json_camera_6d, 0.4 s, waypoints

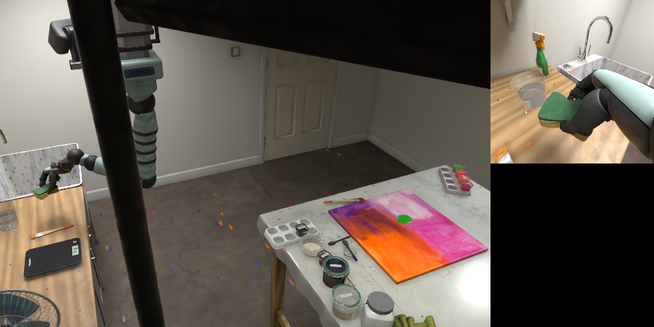R -939 118 1825, -36 93 12, -79 -37 48, 37, tips 15 16 125, 22 66 126, 5 68 126, -11 40 61, -27 38 56. Base. Camera 2085, 0 -86 -51
{"arm": {"position": [-0.939, 0.118, 1.825], "rotation": [-0.493, -0.078, -0.867, -0.794, -0.369, 0.484], "gripper": 0.037, "thumb": [0.015, 0.016, 0.125], "index": [0.022, 0.066, 0.126], "middle": [0.005, 0.068, 0.126], "ring": [-0.011, 0.040, 0.061], "little": [-0.027, 0.038, 0.056]}, "base": [0.000, 0.000, 0.000]}

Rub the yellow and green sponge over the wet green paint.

{"arm": {"position": [-0.934, 0.120, 1.815], "rotation": [-0.483, -0.079, -0.872, -0.802, -0.360, 0.476], "gripper": 0.022, "thumb": [0.015, 0.023, 0.124], "index": [0.022, 0.062, 0.125], "middle": [0.005, 0.064, 0.125], "ring": [-0.011, 0.042, 0.060], "little": [-0.027, 0.039, 0.055]}, "base": [0.000, 0.000, 0.000]}
